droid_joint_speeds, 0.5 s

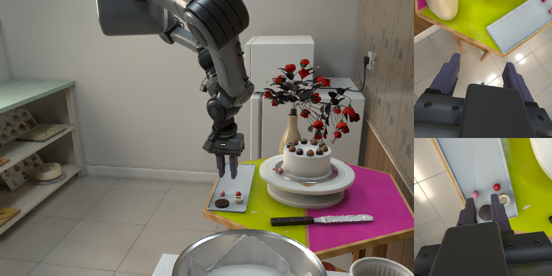R joints 64 60 -121 122 -36 -34 68, 252 -239 82, 7 14 -99, 91 -41 0, 26. L joints 6 60 -52 132 -30 -35 49, 299 110 183, 32 -53 -78, -85 -52 0, 70. Torso joints 642. Base. Camera 150 -1261 553, 4 94 -33, 100 -5 -3

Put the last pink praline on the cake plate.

[-0.11, -0.09, -0.10, -0.15, 0.21, 0.03, -0.41, 0.72, 0.00, 0.00, 0.00, 0.00, 0.00, 0.00, 0.00, 0.25, 0.000, 0.000, 0.000, 0.000]
